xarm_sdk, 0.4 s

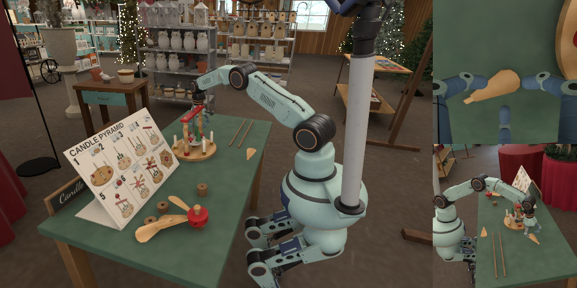R 457 -460 33, 0 -1 -100, 82 57 0, 54, tips 0 -35 136, 30 17 136, -30 17 136. Base. Camera 292 836 624, 4 -88 -47, -100 -6 2
arm.set_servo_cartesian([457.2, -459.7, 32.8, -179.9, 0.4, 124.6])
arm.set_gripper_position(320)
arm.move_thumb(0.0, -35.3, 135.8)
arm.move_index(30.1, 17.3, 135.8)
arm.move_middle(-29.7, 17.1, 135.9)
base.move(0.0, 0.0, 0.0)

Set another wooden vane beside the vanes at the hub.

arm.set_servo_cartesian([458.6, -459.8, 26.3, -179.9, 0.5, 124.1])
arm.set_gripper_position(322)
arm.move_thumb(0.0, -34.7, 135.9)
arm.move_index(29.8, 17.8, 136.3)
arm.move_middle(-29.9, 17.3, 136.0)
base.move(-0.1, 0.0, 0.0)
